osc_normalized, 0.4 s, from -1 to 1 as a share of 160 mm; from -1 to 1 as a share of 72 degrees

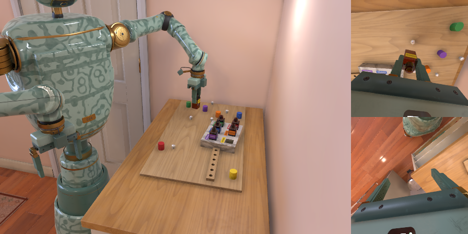R 345 -224 1028, 0 0 -100, 0 100 0, 110. L 301 503 995, -1 0 -100, -20 98 1, 31. Base. Camera 1047 -494 1526, -59 67 -45, 75 66 0

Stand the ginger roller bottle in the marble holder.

[0.000, 0.000, 0.000, 0.000, 0.000, 0.000, -1.00, 0.608, -0.228, 0.201, -0.004, -0.002, 0.041, 0.53, 0.000, 0.000, 0.000]
